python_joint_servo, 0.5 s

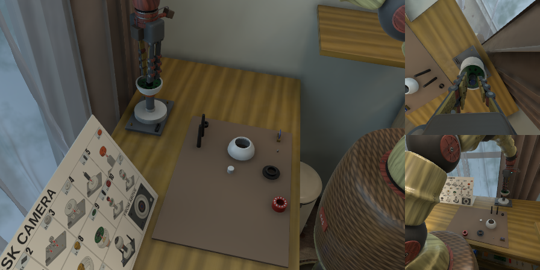R joints 31 48 18 53 0 61 -82, 700 -398 182, 1 0 -100, 78 -63 1, 28. Torso joints 271. Camera 541 537 829, -2 -72 -69, -100 -4 6
arm.servo_j([0.538, 0.835, 0.312, 0.922, 0.003, 1.059, -1.427])
arm.gripper.move(0.028)
torso.move(0.271)

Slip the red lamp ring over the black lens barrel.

arm.servo_j([0.536, 0.775, 0.311, 0.958, 0.003, 1.086, -1.424])
arm.gripper.move(0.053)
